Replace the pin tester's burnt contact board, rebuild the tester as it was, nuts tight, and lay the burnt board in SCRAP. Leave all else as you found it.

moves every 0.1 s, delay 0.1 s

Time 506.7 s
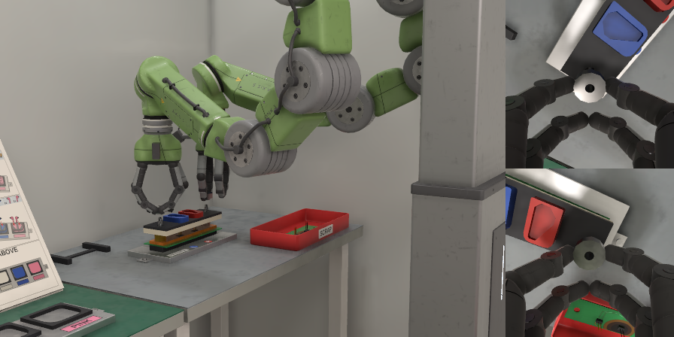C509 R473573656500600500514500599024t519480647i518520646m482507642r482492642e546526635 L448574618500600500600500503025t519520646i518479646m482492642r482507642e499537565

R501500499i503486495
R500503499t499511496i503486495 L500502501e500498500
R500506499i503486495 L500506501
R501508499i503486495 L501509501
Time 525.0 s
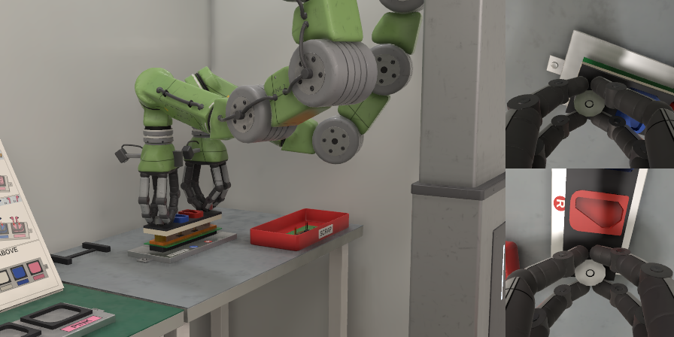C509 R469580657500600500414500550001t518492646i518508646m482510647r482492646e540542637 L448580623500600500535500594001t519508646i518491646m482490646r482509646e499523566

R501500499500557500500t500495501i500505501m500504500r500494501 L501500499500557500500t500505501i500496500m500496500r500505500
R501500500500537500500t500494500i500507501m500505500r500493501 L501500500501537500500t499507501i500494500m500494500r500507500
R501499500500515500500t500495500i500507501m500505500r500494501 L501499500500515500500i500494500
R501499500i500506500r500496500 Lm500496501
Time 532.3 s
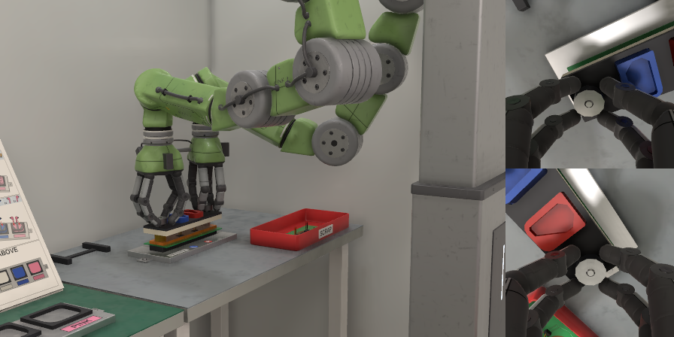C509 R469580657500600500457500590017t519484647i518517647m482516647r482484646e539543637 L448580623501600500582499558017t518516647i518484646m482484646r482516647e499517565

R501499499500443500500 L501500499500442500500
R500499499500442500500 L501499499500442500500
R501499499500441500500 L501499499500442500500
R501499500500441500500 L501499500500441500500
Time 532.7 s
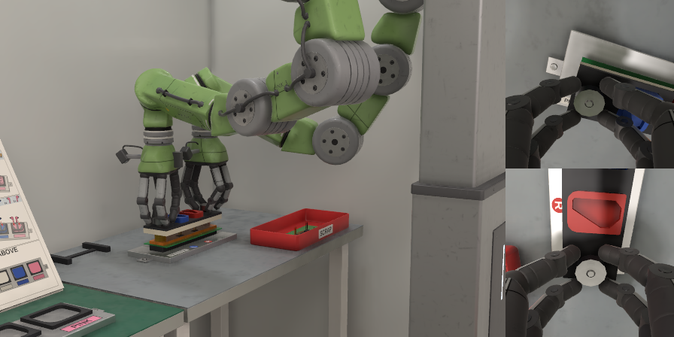C509 R469580657500600500406500535016t519484647i518516647m482516647r482484646e540542637 L448580623500600500518500598016t518516647i518484646m482484646r482516647e500521565

R501499500500441500500 L501500500500441500500
R500499500500442500500 L501499499500442500500
R501500499500442500500 L501499500500442500500
R501499499500442500500 L501499500500442500500
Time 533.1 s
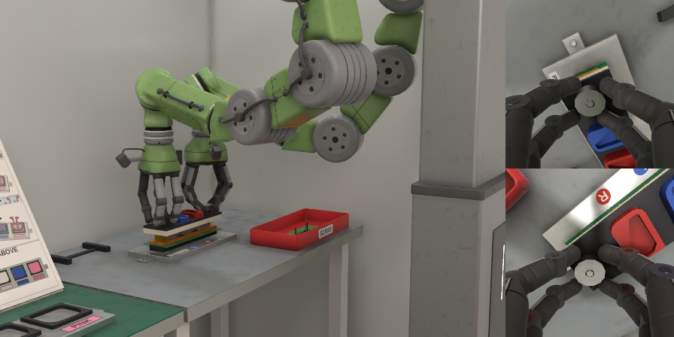C509 R469580657500600500411500454016t519484647i518516647m482516647r482484646e540541637 L448580623500600500439500579016t518516647i518484646m482484646r482516647e499524565

R501499500500442500500 L500500499500442500500
R500499500500442500500 L501500499500442499500
R501500499500442500500 L501499499500442499500
R501499499500442501500 L501499500500442500500
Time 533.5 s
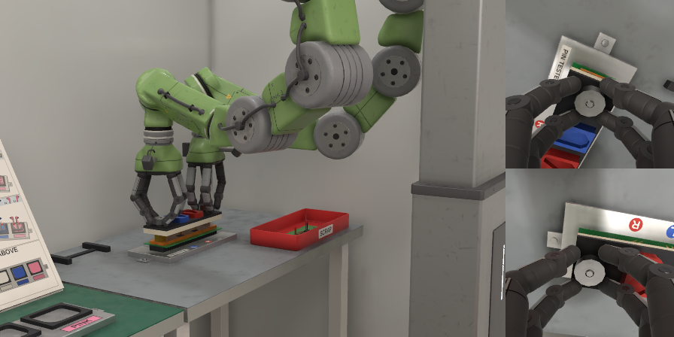C509 R469580657500600500475500403016t519484647i518516647m482516647r482484646e540539637 L448580623500600500400500508016t518516647i518484646m482484646r482516647e499528566

R501499499500441500500 L500499500500441500500
R501499500501441500500 L501500500500441500500
R501500500501442500500 L501499500500442500500
R501500500500442500500 L501500499500442499500
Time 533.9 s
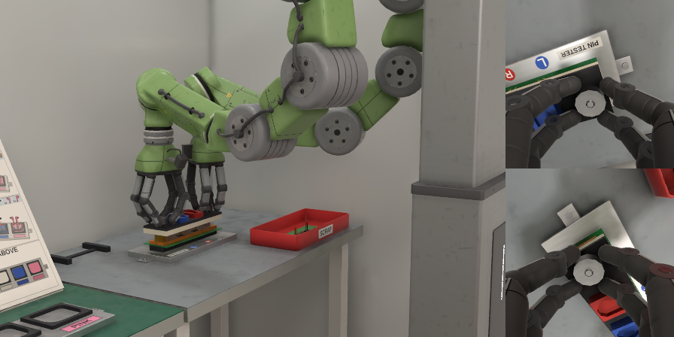C509 R469580657500600500555500417016t519484647i518516647m482516647r482484646e541537637 L448580623500600501427500431016t518516647i518484646m482484646r482516647e499531566

R501499499500442500500e500497500 L500499499500442499500e498503502
R501499499500442500500 L500499499500442500500
R501499499500442500500 L501499500500442500500
R501499500500442500500 L502500500500442500500
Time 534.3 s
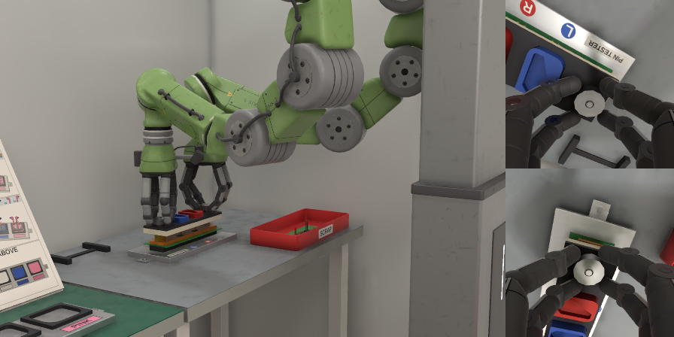C509 R469580657500600500599500485016t519484647i518516647m482516647r482484646e541536636 L448580623500600500502500400016t518516647i518484646m482484646r482516647e498533567

R501499500500442500500 L501500499500442500500
R501499500500442500500t500505500i500495500m500495500r500505500 L501499499500442500500t500495500i500504500m500504500r500495500
R501499500500442500500 L500499499500442500500
R501500499500454500500t500505500i500495500m500495500r500505500 L501499500500454500500t500495500i500504500m500504500r500495500
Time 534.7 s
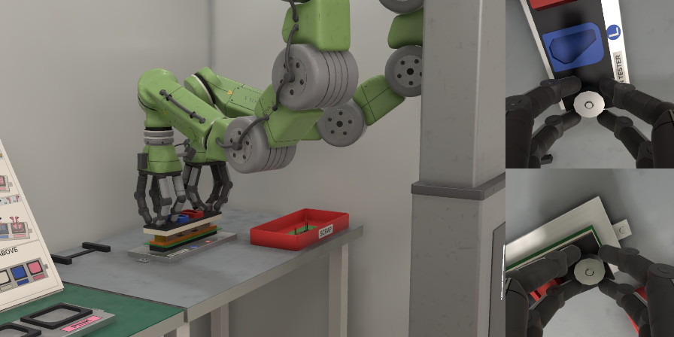C509 R469580657500600500577500563014t519485647i518515647m482515647r482485646e542533636 L448580623500600500576500435015t518515647i518485646m482484646r482515647e498536567

R501500499500476500500t500501499i500497499m500497499r500502499 L501500500500476500500t500499500r500497499
Rt500504498i500493497m500494497r500506497e501496500 Lt500495498i500507498m500507498r500493497e499502501
Rt500505497i500489495m500491496r500509496 L501499499t500492496i500511495m500512495r500488495
Rt500504498i500492496m500495497r500506497 Lt500494498i500507497m500509497r500491497
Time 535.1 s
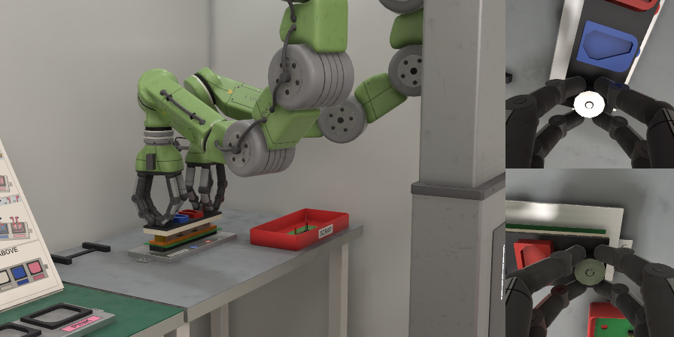C509 R469580657500600501545499589006t519490646i518512647m482510646r482489646e542531636 L448580623500600500596500471005t518511646i518489646m482488647r482510646e498538567

Rt499504498i500490496m500495498 Lm500508497
R501498499500513501500r500503500 L501499499500512500500r500493497
R501498499500535501500i500491497 L501499499500535500500
R500498499500551500500t500505498m500495498r500503499 L501499499500552500500
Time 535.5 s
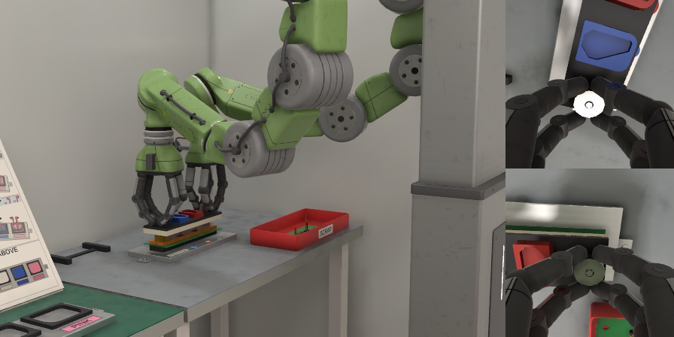C509 R469580657500600500551500586004t519490645i518510646m482508645r482492645e543531636 L448580623500600500594500466001t519508646i518491645m482489646r482509646e498538567

R500499499500557500500t500506498i500490496m500494498r500505498 L501499499500558500500
R500499499500558500500t500507497i500488495m500492497r500506497 L501499500500558500500t500496498i500508497m500510496r500491496
R501499499500559500500t500507497i500487494r500506497 L501499500500558500500t500495497i500509496m500511495r500489495
R501499499500559500500 L501499500500558500500t500494497i500510496m500512495
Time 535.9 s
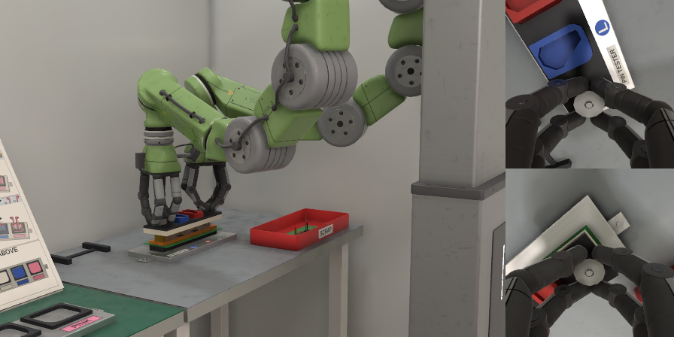C509 R469580657500600500596500527004t519491645i518510646m482508645r482493645e542533636 L448580623500600500543500410001t519508646i518491645m482489646r482509646e498536567

R501498500500558500500 L501499499500559500500m500511495
R500498500500558500500 L501498499501559500500t499496498i500508496
R500498500500559500500 L501498499500558500500
R501498499501559500500 L501498500500558500500
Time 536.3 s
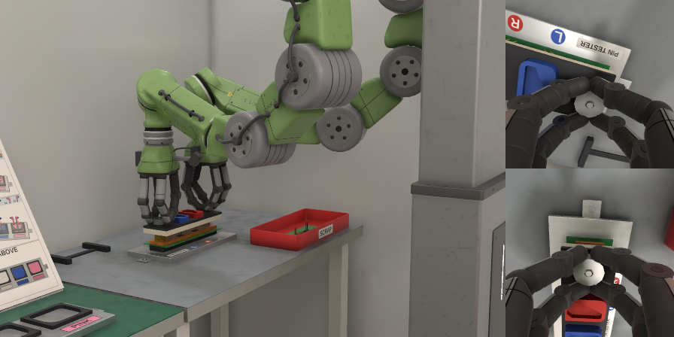C509 R469580657500600500584500446000t519492645i518508645m482507645r482493645e541536636 L448580623500600500461500408000t519506644i518493645m482492645r482508645e498533567

R501498499501558500500t499506498i500491496m500492497r500507498 L501498500500559500500
R501498500500558500500 L501498499500558500500
R501499500500558501500 L501498499501558501500
R501499500500558500500t499507497i500491496m500492496r500508496 L501498500501558501500
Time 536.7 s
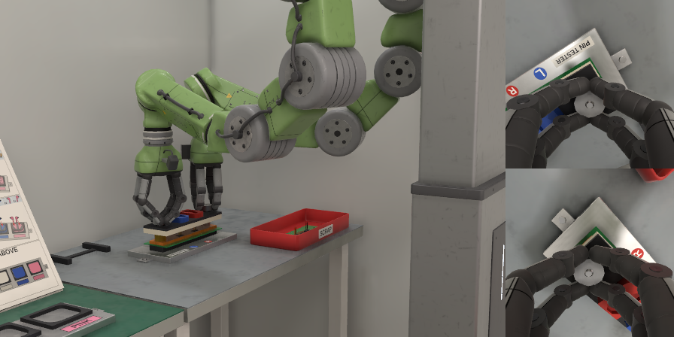C509 R469580657500600500517500401000t519492645i518507645m482507645r482493645e541538636 L448580623501600500406500467000t519506644i518493645m482492645r482508645e499531566

R501499499500559500500t499505498i500492497r500507497 L501498500500559500500
R501499499500559500500i500493497m500494497r500505498 L501498500500559500500
R501499499500558500500t500504499i500494498 L501498500500558500500
R502499499500558500500i500495498m500496498r500503498 L502498500500558501500
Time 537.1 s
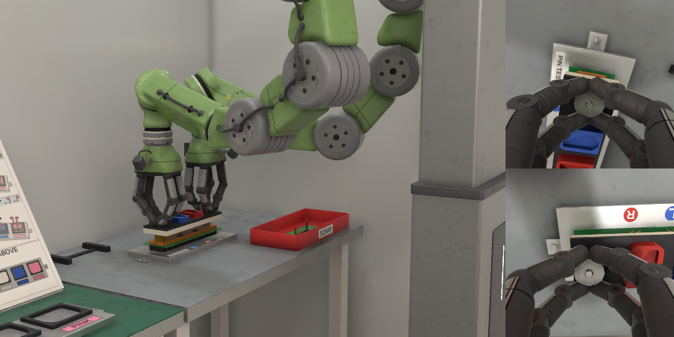C509 R469580657500600501438500422000t519492646i518507645m482507645r482493645e540540637 L448580623501600500412500548000t519506644i518493645m482493645r482507645e499528566

R502499499500558501500t500503499i500497499m500497499r500502499 L502498499500559501500
R502499499500559501500t499502499i500498499m500498499r500501500 L502498499501559500500
R502499499499559501500t499501499i500499499m500499499r500500501 L501498499500558500500
R501499499499559500500t499500500i500499500m501500500r500499501e499503501 L501498499500558500500e500479500
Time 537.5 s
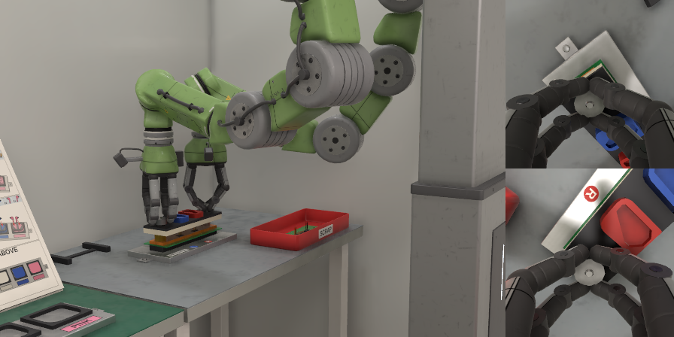C509 R469580657500600501400500493000t519492646i518508645m482507645r482492645e540542637 L448580623500600500476500597000t519506644i518493645m482493644r482507645e499525566

R501499499500558500500i501500500r500498501 L501498500500558500500t500498499i500506497m500505497r500492496
R501499499500558500500t500502499i500498499m500498499r500499500 L501498499501559500500t500499500i500504498m500503499r500494497
R501499499500558500500t500502499 L501498499501558500500
R501499499500547500500t500501499i500499500m500499499 L501498500500546500500t499501500i500504498m500502499r500495497
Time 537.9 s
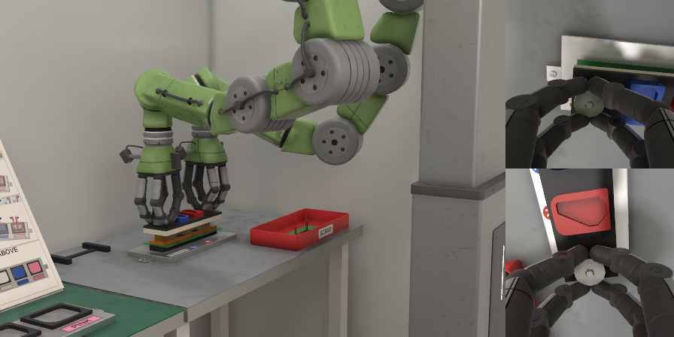C509 R469580657500600500428500569001t519491646i518508645m482509646r482493646e540543637 L448580623500600500556500583000t519505644i518491645m482493644r482508646e499519565

R501499499500524500500t499500500i500501500m500499500r500499500 L501498500500524500500t499507501i500499500m500495501r500501499
Rt500499500i500502500m500501500r500498500 Lt499512502i500493501m500489502r500508501
R501499499500501500500t500499500i500503500m500501500r500496501 Lt499514503i500492501m500486503r500509501
Rt500498500i500503500m500502500r500495501 L500498500500501501500t499512502i500493501m500485503r500508501
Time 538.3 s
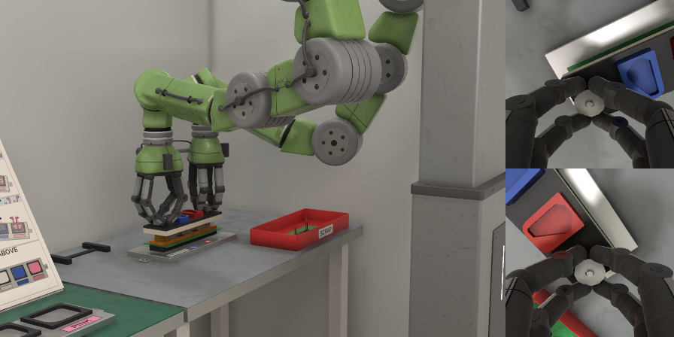C509 R469580657500600500462500593003t518490646i518508645m482510646r482494645e539543637 L448580623501600500585499553006t520509644i518487646m482493644r482511645e500517565

Rt500497500i500503500m500502500r500494501 Lt499505501
Rt500492500i500508500m500507500r500487501 Lt500501500i500499500m500498500
Rt500491500i500509501r500485502 Lt500499500
Rt500495500i500507501m500505501
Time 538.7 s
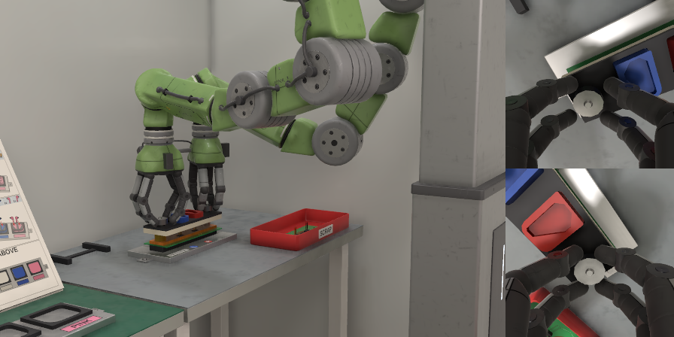C509 R469580657500600500463500593013t519485646i518514646m482513646r482488645e539543637 L448580623500600500585500552023t518520647i518481647m482480647r482519646e500517565

Rt500499500i500502501m500503501r500497501 Lm500501500
Rr500501500
Ri500499500
hold
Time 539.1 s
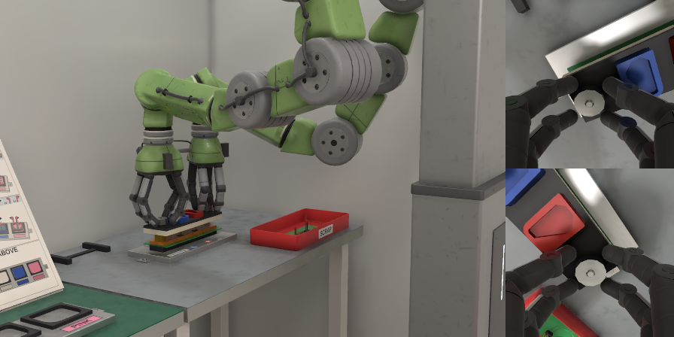C509 R469580657500600500463500593023t519480646i518520647m482519647r482480647e539543637 L448580623500600500585500553022t519519646i518481647m482481647r482519646e500517565

hold
R501493499 L501493499
R501486499t500497500i500503500m500504500r500497500 L501487499t500503500i500497500m500497500r500503500
R501481500t500494500i500507500m500507500r500494500 L501481500t500507500i500493500m500493500r500507500
R501480500r500494500 L501479500
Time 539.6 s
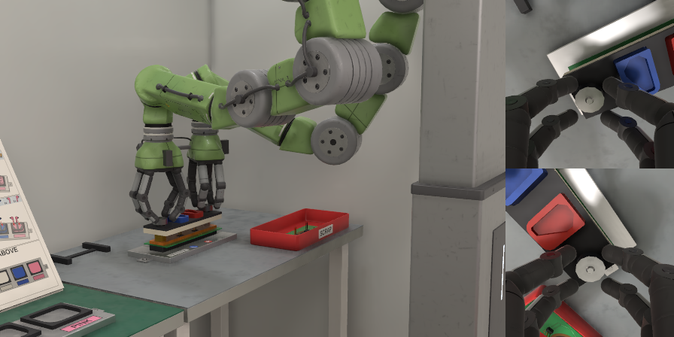C509 R469578657500600500463500593024t519480646i518520647m482520647r482480646e539542637 L448577623500600500585500553023t519520647i518480647m482480647r482520646e500516565

R504478501500498500500i500504500m500504500 L501478496500498500500
R519480505500487501500 L503481481500486500500
R534483510500475501500 L505485464500474500500
R541485512500469500500 L507487457500469500500e515520477
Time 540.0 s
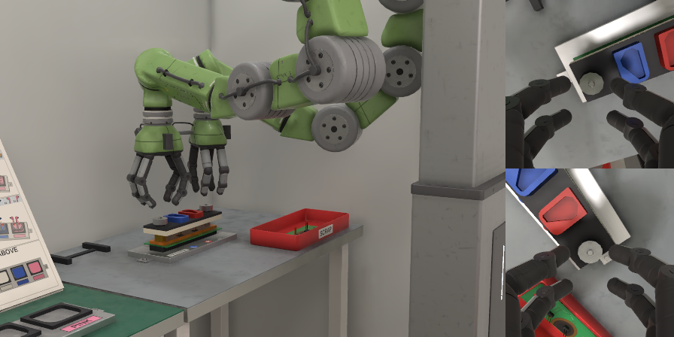C509 R472570658500600500456500590035t519475646i518526647m482526647r482474647e541535637 L448569620500600500581500559036t519526647i518474647m482474647r482526647e501513563

R540486512500469500500 L507487458499470500500
R536488512501472500500e516493498 L506489462499472499500e513515483
R532490512501475499500 L504491466499475499500
R524493509501481499500 L503494474499481499500
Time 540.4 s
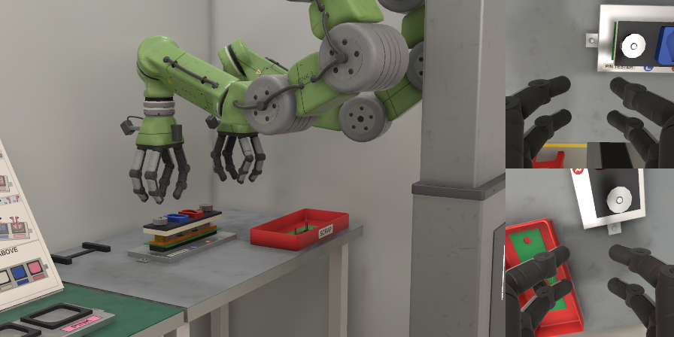C509 R488564663499600500423499564035t519474646i518526647m482526647r482474647e554530635 L451564603500600501550499587036t519526647i518474647m482474647r482526647e507519554

R515495505500488499500 L502496483499488500500
R507497502500494500500 L502498492499494500500
L501499496
hold
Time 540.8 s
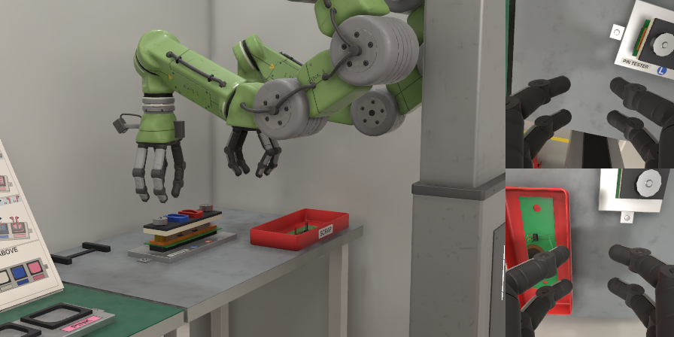C509 R495562666499600500412499547035t519474646i518526647m482526647r482474647e559528634 L452562596500600501531500595036t519526647i518474647m482474647r482526647e511520550

hold
hold
hold
L501500500
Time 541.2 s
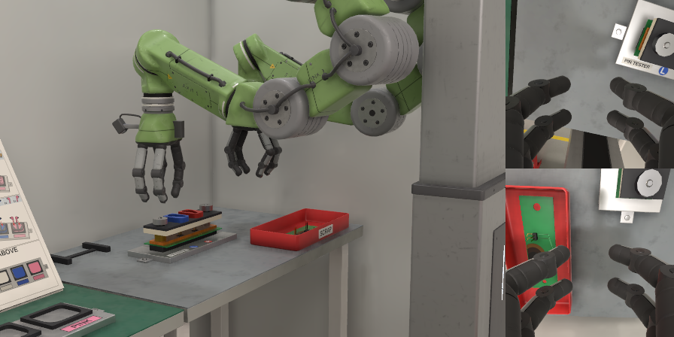C509 R495562666499600500412499547035t519474646i518526647m482526647r482474647e560528634 L451562595500600500531500595036t519526647i518474647m482474647r482526647e511520550

hold
L501500500
hold
hold
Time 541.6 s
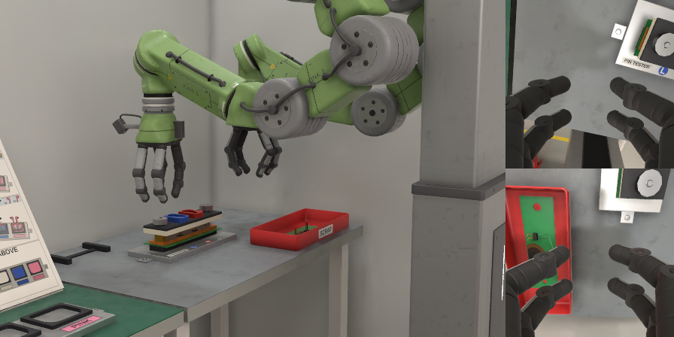C509 R495562666499600500412499547035t519474646i518526647m482526647r482474647e560528634 L452562596500600500531500595036t519526647i518474647m482474647r482526647e511520550

hold
hold
hold
hold
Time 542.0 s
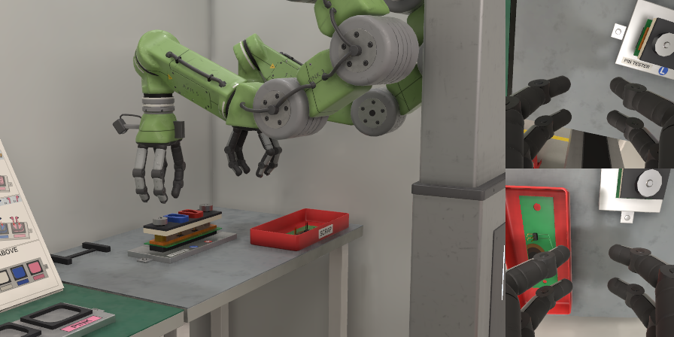C509 R495562666499600500412499547035t519474646i518526647m482526647r482474647e560528634 L452562596500600500531500595036t519526647i518474647m482474647r482526647e511520550

done
